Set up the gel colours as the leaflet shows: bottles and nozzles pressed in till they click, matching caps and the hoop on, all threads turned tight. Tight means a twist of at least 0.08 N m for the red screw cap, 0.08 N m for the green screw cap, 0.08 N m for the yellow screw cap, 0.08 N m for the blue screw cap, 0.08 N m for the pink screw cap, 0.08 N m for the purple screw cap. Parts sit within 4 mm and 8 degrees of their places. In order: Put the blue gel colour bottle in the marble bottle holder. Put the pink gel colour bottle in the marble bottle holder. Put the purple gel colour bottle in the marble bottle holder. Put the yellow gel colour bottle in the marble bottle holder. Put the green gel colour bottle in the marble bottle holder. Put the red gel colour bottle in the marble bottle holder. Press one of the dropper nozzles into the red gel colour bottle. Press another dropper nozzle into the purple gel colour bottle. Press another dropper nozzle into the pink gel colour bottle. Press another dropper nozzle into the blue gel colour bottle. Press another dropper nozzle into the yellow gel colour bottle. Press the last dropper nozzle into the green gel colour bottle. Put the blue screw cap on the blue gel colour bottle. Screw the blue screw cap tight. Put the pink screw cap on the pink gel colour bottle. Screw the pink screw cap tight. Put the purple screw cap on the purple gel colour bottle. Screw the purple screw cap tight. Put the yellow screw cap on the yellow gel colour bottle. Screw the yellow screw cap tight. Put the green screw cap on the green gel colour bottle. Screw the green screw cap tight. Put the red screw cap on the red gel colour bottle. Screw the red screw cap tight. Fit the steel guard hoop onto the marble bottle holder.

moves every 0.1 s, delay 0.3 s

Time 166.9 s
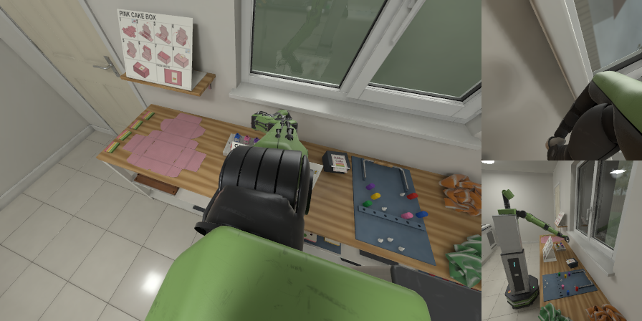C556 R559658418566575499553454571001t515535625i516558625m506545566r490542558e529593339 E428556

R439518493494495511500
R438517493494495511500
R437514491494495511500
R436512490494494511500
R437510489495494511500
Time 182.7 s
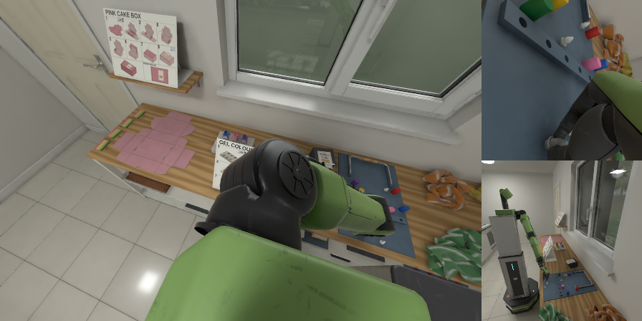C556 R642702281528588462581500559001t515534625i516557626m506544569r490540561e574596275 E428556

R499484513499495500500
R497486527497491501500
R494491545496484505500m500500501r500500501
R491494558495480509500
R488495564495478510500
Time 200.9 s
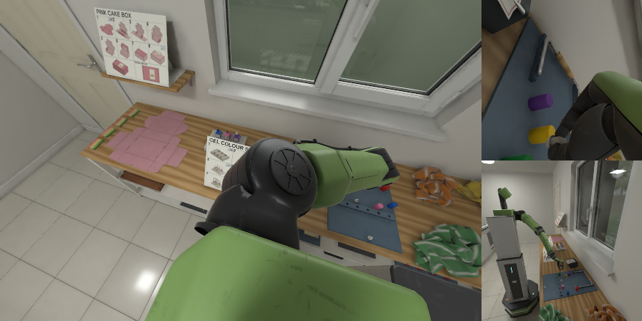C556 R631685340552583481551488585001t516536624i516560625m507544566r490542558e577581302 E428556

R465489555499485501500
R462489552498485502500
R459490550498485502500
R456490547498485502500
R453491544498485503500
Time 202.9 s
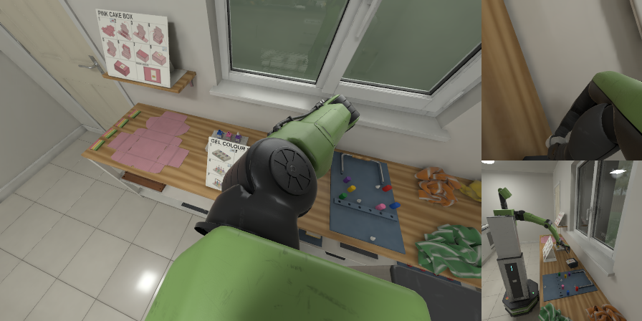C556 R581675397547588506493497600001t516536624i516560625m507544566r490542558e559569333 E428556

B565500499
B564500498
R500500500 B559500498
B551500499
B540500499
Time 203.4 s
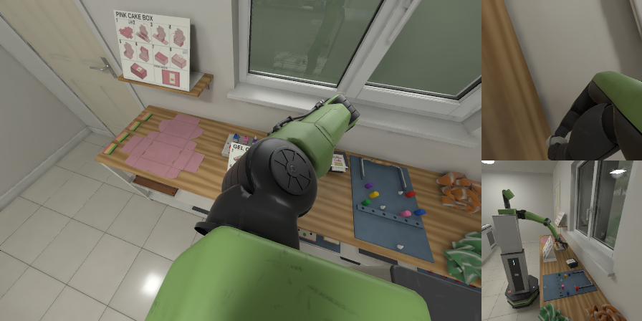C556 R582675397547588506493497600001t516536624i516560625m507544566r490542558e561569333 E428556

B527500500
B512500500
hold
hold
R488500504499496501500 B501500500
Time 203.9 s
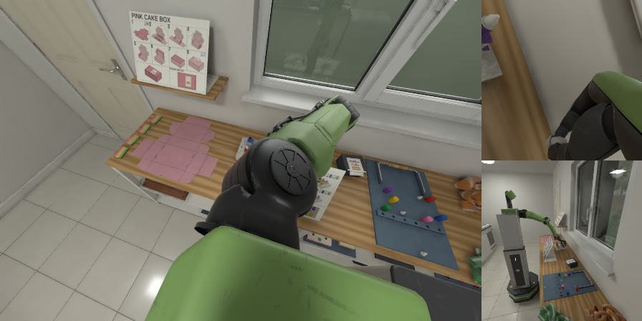C556 R582675396548588506493497600001t516536624i516560625m507544566r490542558e562569332 E428556

R470499511498492501500
R454497517498489501500
R448496519498487502500
R445495521498485503500
R444494521499485503500
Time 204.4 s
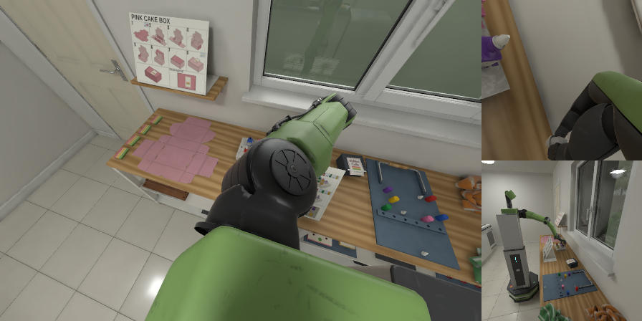C556 R572675401546588509483499599001t516536624i516560625m507544566r490542558e558568335 E428556

R443493519499484502500
R441494518500484502500
R446498514500484503500
R456504510500485503500
R475511505501489502500
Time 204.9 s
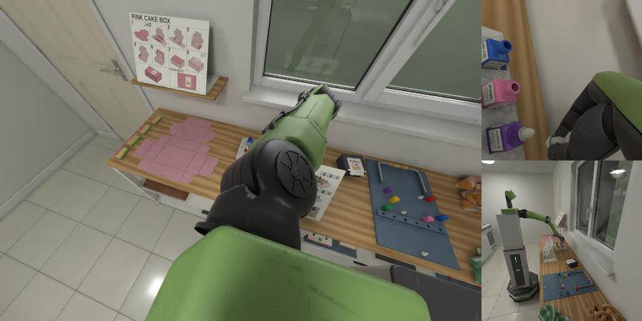C556 R542672412538590519457500590001t516536624i516560625m507544566r490542558e550567342 E428556

R491516502501493501500
R499516500
R499513500501498501500
R499508501
hold
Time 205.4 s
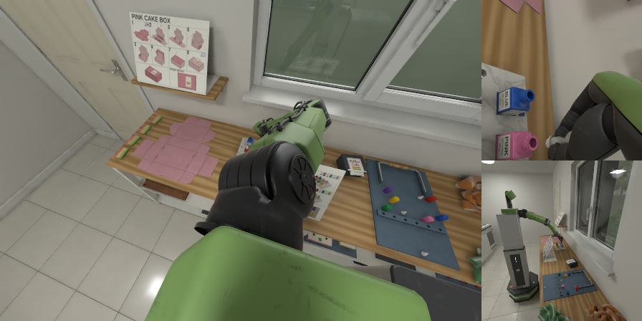C556 R530677414532591525442498582001t516536624i516560625m507544566r490542558e549579338 E428556

hold
Rt500505498i501494498r500499501
hold
hold
R500501499500497500500t500509497i501491497
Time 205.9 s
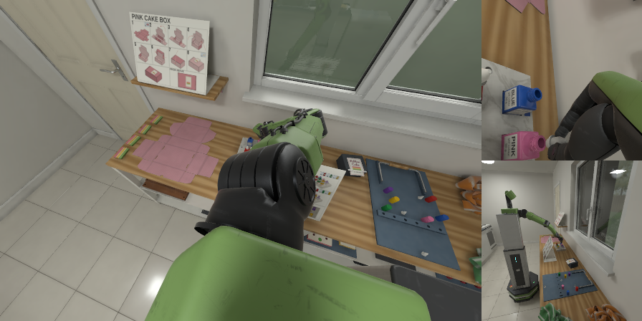C556 R530679415531591526442497581001t516536624i516560625m507544566r490542558e548582336 E428556

R499502499500495499500t501514496i502487496m500500499r500501499
R499503500500494499500i502487495m500500498r500501498
R499504500500495499500
R499505499500496500500r500501498
R499505499t502514495m500500499
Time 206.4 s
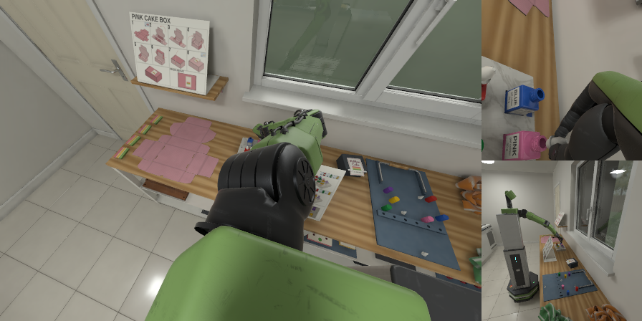C556 R530680415531591528437498578000t515537624i516559625m507544565r490542558e548583336 E428556

R500505499
R501506499
R502507499
R502507498500500500500
R502509498
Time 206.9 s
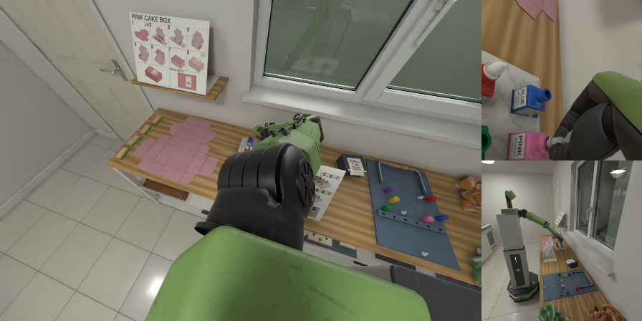C556 R530682415530591529434497575000t514537624i516559625m507545563r490543556e547586335 E428556

R503510498t504512496
R503510497
hold
hold
R501501499
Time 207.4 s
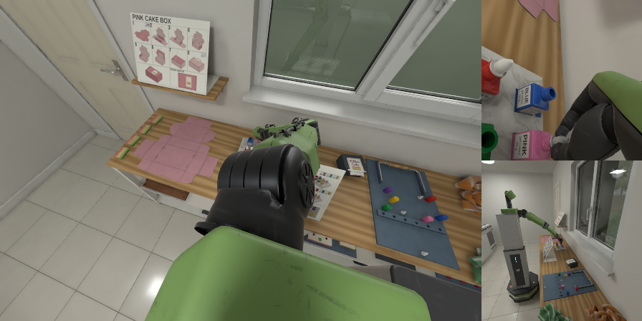C556 R530684415530591530434497575000t513538624i516560625m507545563r490543556e546589334 E428556

R501497501
R500497501
R500497500
hold
hold
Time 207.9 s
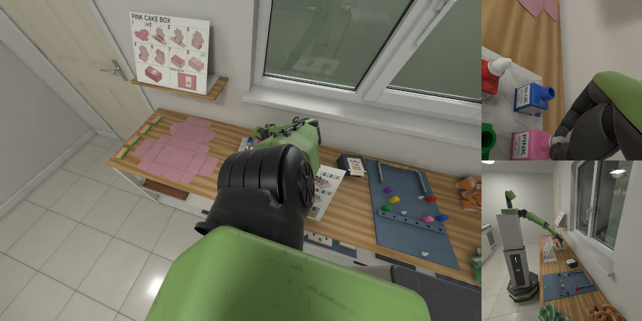C556 R530683414529591529434497575000t515537624i516559625m507544563r490543556e547587334 E428556

Rt503510497i502490497
Rt501503499i501497499
R500499499t500499500i500501500
R500498499t499498500i499502500
R500491500500501500500t500497500i499503500
R500483501499503499500t500496500i500504500
R500476501499505499500t500495500i500503500m500500501r500499501
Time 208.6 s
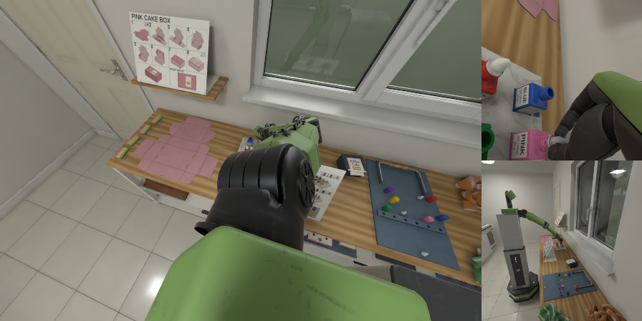C556 R530683415530591529434497575002t515536624i516561625m507544563r490543556e547587334 E428556

R502473500499508499500t500494500i500502500m500500504r500498505
R517478497499512498500t500494500i499502500m499500506r500499505
R535487494499516498500t500496500i499502500r500499505
R550497489500517497500r500499505
R558504484501517496500i500501500m500500502r500499504
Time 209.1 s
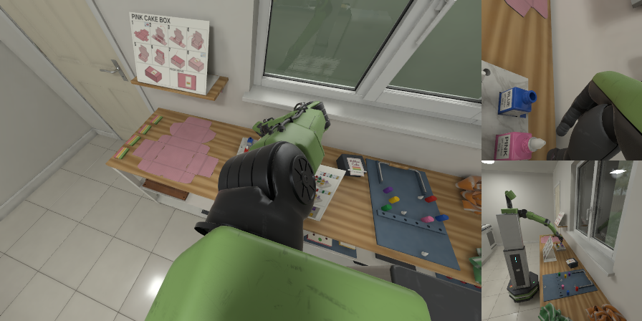C556 R531673415533591525441499581010t515529624i516565625m507544565r490542559e549571341 E428556

R561508478501516496500m500500502r500499503
R557507477500515497500m500500502
R547504479500512497500m500500502
R536502484501509498500m500500502
R521500490501505498500m500500502
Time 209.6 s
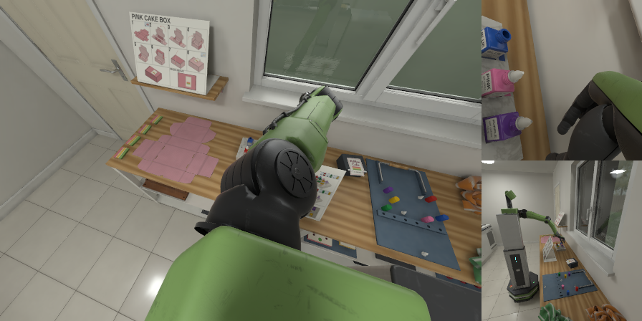C556 R558673407544589514467501594014t515527624i515568625m506544570r490540565e554568338 E428556

R508500496500502499500m500500502
Rm500500502
hold
hold
hold
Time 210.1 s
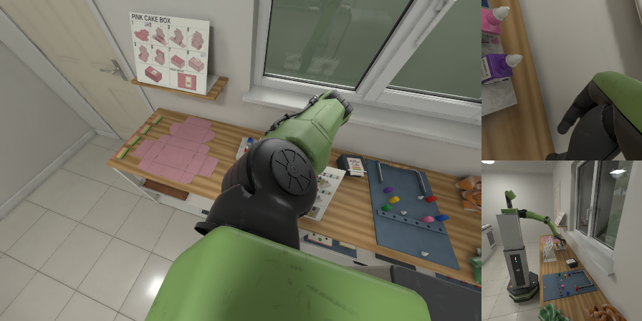C556 R571674401548587509478501598014t515526624i515568625m506544573r490540566e557568336 E428556

hold
R500499500
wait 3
B496500500
B488500500
B475500501
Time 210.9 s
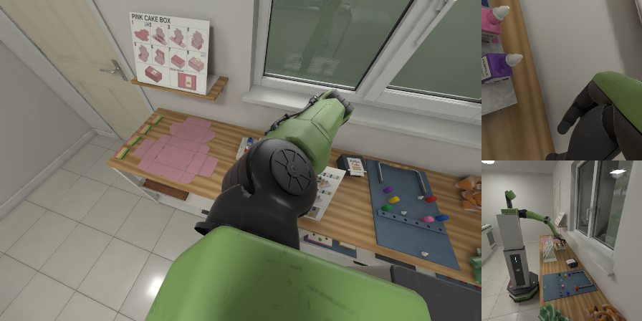C556 R571674401548587509478502598014t515526624i515568625m506544574r490540566e557568336 E428556

B462500501
B450500501
B442500501
R501500499 B436500502
B434500502
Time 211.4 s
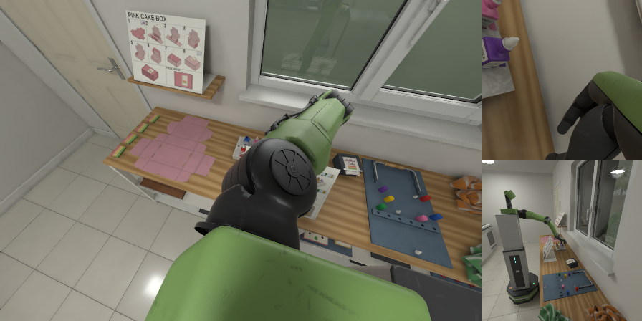C556 R571674401548587509478502598014t515526624i515568625m506544574r490540566e561567335 E428556

B435500502
B438500502
B445500501
B454500501
B466500501
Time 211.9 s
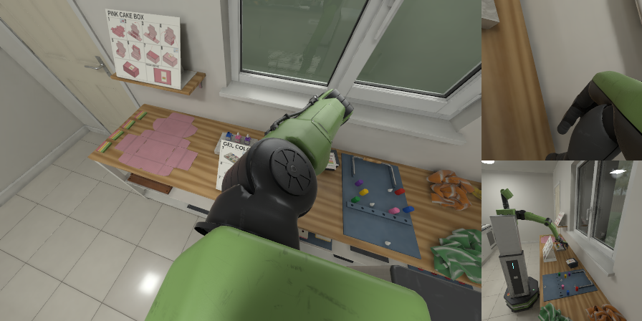C556 R571674401548587509478502598014t515526624i515568625m506544574r490540566e560568335 E428556

B479500501
hold
hold
hold
hold
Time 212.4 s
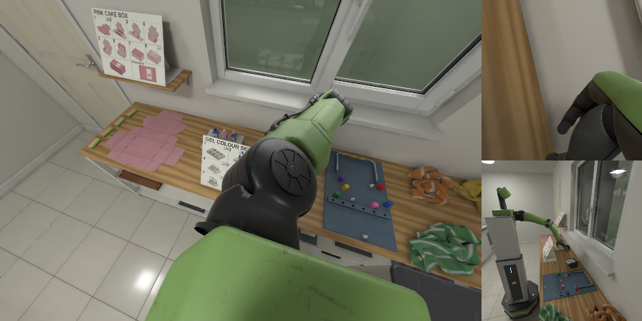C556 R570674401547588509478502598014t515526624i515568625m506544574r490540566e556568336 E428556

hold
hold
hold
hold
hold
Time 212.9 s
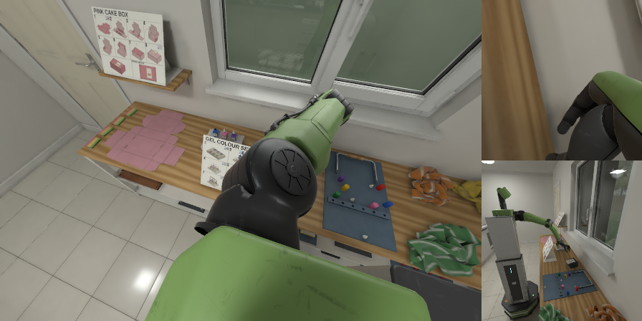C556 R570674401548587509478502598014t515526624i515568625m506544574r490540566e557568336 E428556

hold
R514501494501504499500
R529502487503508497500
R542504479504513496500
R548506472504515497500
